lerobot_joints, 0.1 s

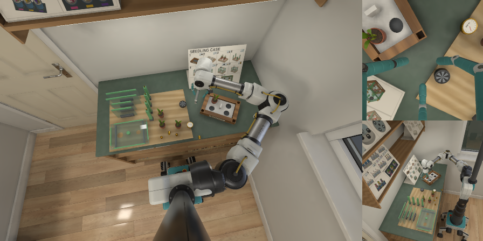R joints 93 52 -86 117 93 -95 -25, 533 -214 161, 0 -1 -100, 0 100 -1, 60, tips 0 -36 199, 31 18 199, -31 18 199. Torso joints 372. Base. Camera 55 -19 1031, 35 -6 -93, -17 -99 0
{"j1.pos": 93.0, "j2.pos": 51.9, "j3.pos": -86.3, "j4.pos": 116.6, "j5.pos": 92.7, "j6.pos": -94.5, "j7.pos": -25.2, "grip.pos": 34, "thumb_x.pos": 0.0, "thumb_y.pos": -36.5, "thumb_z.pos": 199.3, "index_x.pos": 31.0, "index_y.pos": 18.2, "index_z.pos": 199.5, "middle_x.pos": -31.2, "middle_y.pos": 18.3, "middle_z.pos": 199.1, "t1.pos": 371.8, "forward.pos": 0.0, "left.pos": 0.0, "turn_left.pos": 0.0}

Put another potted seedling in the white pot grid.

{"j1.pos": 93.3, "j2.pos": 44.0, "j3.pos": -86.1, "j4.pos": 117.2, "j5.pos": 93.4, "j6.pos": -94.6, "j7.pos": -16.1, "grip.pos": 34, "thumb_x.pos": 0.0, "thumb_y.pos": -36.7, "thumb_z.pos": 199.3, "index_x.pos": 30.9, "index_y.pos": 18.0, "index_z.pos": 199.5, "middle_x.pos": -31.5, "middle_y.pos": 18.4, "middle_z.pos": 199.1, "t1.pos": 372.2, "forward.pos": 0.0, "left.pos": 0.1, "turn_left.pos": 0.0}
